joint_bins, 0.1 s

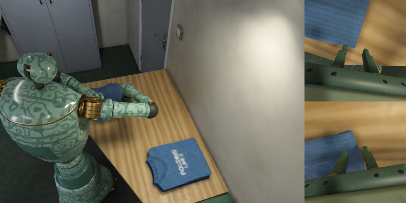R joints 52 62 -76 109 88 -83 127, 392 -309 84, 6 5 -100, -82 -57 -8, 37. L joints 71 -18 -109 82 97 -95 81, 269 -143 82, 5 5 -100, -81 -59 -7, 37. Torso joints 428. Base. Camera -586 -604 1381, 63 8 -77, 18 -98 5

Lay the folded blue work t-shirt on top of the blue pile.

124 126 128 124 122 136 124 87 125 126 125 122 124 129 126 87 128 128 128 128
